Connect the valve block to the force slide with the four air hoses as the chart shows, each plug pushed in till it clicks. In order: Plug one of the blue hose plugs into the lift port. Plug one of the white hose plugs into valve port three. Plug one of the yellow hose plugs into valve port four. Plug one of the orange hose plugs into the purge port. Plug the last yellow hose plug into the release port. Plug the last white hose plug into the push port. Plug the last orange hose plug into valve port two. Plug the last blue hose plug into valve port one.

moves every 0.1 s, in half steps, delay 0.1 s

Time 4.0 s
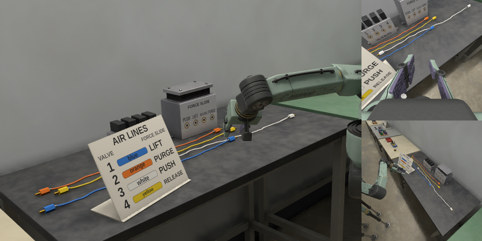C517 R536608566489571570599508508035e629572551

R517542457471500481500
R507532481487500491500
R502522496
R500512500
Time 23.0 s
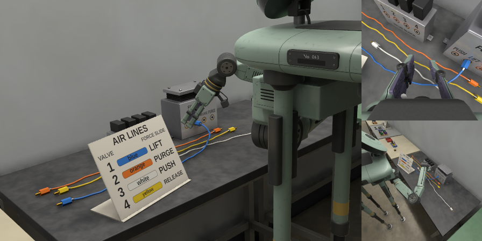C517 R501618641443581515525500597036e620599620

R427504432499444499500e431514551
R431510436500448492500e419496554
R436516437501450484500e409480550
R444522442504454474500
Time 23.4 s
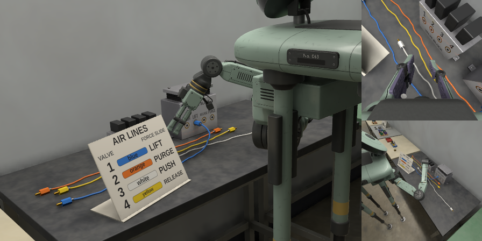C517 R485620625446583490481500598036e602601631

R449526443510456468500
R452530446514458467500
R456532450515462468500
R459532456514466472500e393458512
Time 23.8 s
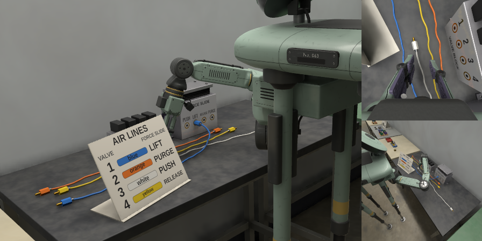C517 R474626613472595484452500587036e577591639

R470528468513476479500e419468503
R480524477509484487500e446482500
R489518488505492494500
R496510496501496499500
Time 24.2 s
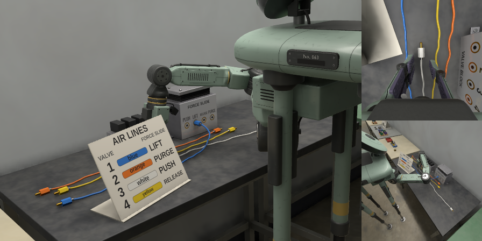C517 R469631608485598488440501580036e565587639

R499506499
R500502500500500500500
hold
R500500500
hold
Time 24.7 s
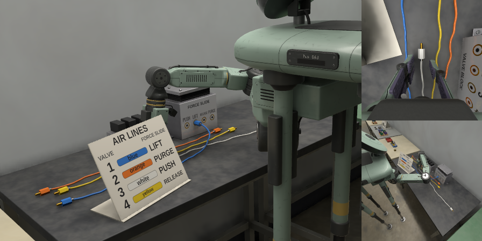C517 R469632608485598488440501580036e564587639

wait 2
R499504499
R497512497
R496526496
R494534495501498501500
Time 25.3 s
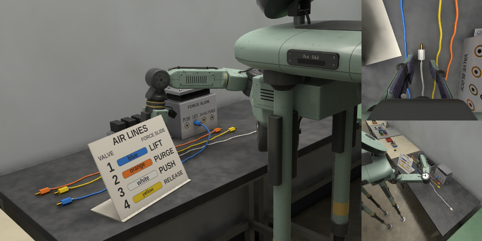C517 R468635607485598488440501580036e563589640

R493536493
R493532496
R497522497e497502500
R499512499e500498500
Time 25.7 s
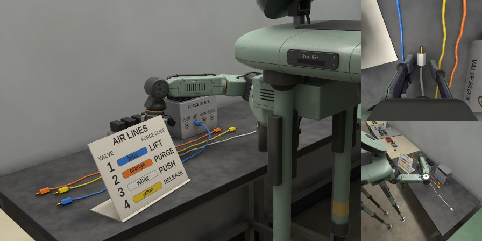C517 R467641606485598488439500579036e562592640

hold
hold
hold
R500504500500500500464
hold
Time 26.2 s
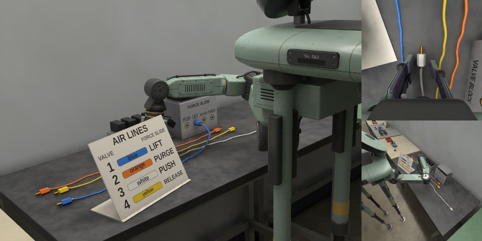C517 R467642606485598488439500579036e562591640

hold
hold
hold
hold
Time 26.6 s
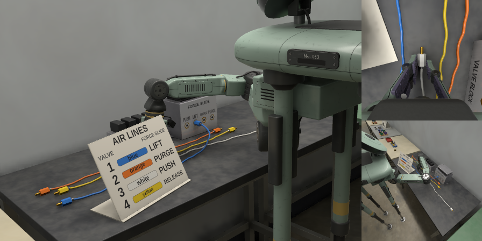C517 R467642606485598488439500579019e562591640

hold
hold
hold
hold
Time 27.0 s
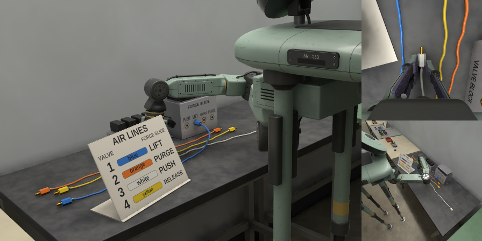C517 R467642606485598488439500579018e562591640

R499500501
R500494503499500501500
R504480504496502507500
R506464505492506512500
R508454509490514515500
